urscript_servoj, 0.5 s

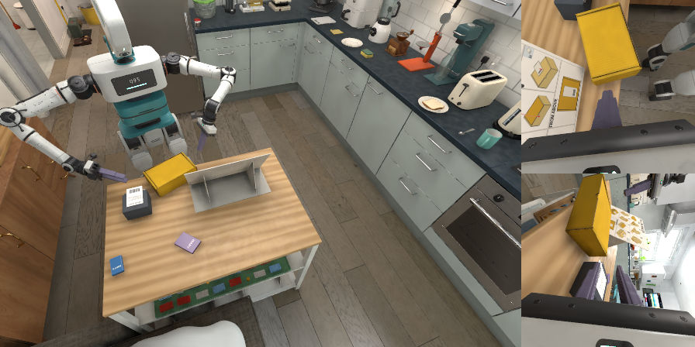R joints 57 84 -111 110 -133 -35 -68, 421 -250 880, 66 72 -22, 31 2 95, 36. L joints 74 54 -78 103 -83 72 -44, 459 161 912, 0 -42 -91, -100 -1 0, 0. Torso joints 375. Base. Camera 1485 -149 1913, -53 37 -76, 55 83 2
servoj([0.9963, 1.4640, -1.9319, 1.9148, -2.3236, -0.6137, -1.1786]) # right
rq_move(184) # right
servoj([1.2850, 0.9355, -1.3679, 1.7900, -1.4432, 1.2576, -0.7704]) # left
rq_move(255) # left
set_torso([0.375])
set_base([0.000, 0.000, 0.0000])

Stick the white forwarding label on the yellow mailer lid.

servoj([0.9606, 1.2760, -1.9096, 1.7263, -2.2557, -0.6402, -1.1962]) # right
servoj([1.2853, 0.9351, -1.3670, 1.7887, -1.4409, 1.2609, -0.7795]) # left
rq_move(149) # left
